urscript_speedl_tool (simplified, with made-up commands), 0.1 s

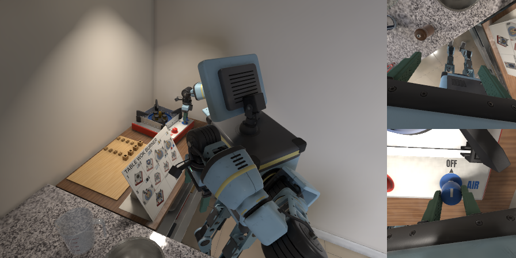R 24 829 1436, 1 100 0, 20 0 98, 36. L 60 538 466, 0 100 0, -39 0 92, 110. Base. Camera 1825, 5 54 84, 99 -10 0

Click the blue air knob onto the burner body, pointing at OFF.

right: speedl(in_tool([0.001, -0.003, 0.047, 0.00, 0.00, 0.00]), a=5)
right: rq_move(255)
left: speedl(in_tool([0.000, 0.000, 0.000, 0.00, 0.00, 0.00]), a=5)
left: rq_move(0)
set_base([0.000, 0.000, 0.00])
